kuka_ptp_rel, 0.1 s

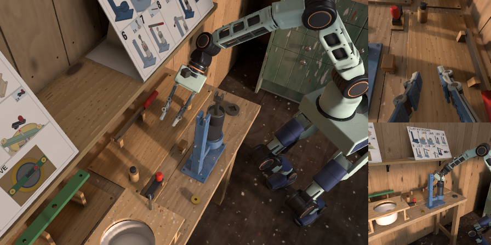R joints 19 33 -19 97 72 48 51, 637 -211 71, 65 26 -72, 61 -74 29, 34. Torso joints 189. Base. Camera 1025 488 999, -35 -54 -77, -87 49 5

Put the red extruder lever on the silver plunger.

PTP_REL {A1 1.42, A2 4.40, A3 0.22, A4 -7.36, A5 -0.38, A6 3.40, A7 5.42}
